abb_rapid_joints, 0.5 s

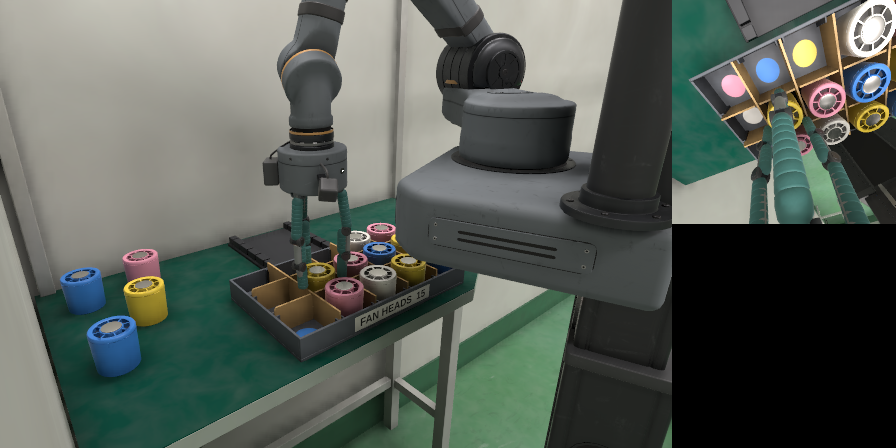R joints 58 -110 34 132 -6 17 50, 317 85 64, 0 -1 -100, -2 -100 1, 63. Torso joints 780. Base. Camera -38 618 389, 48 -80 -36, -86 -51 -1
MoveAbsJ [57.6,-109.5,33.6,131.9,-5.7,17.5,50.2], vmax, fine, tool0;
g_MoveTo 62.8;
Set_torso [779.6];
Set_base [0.0,0.0,0.0];

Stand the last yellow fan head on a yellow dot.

MoveAbsJ [56.2,-108.4,28.8,132.3,-6.9,22.5,49.0], vmax, fine, tool0;
g_MoveTo 64.0;
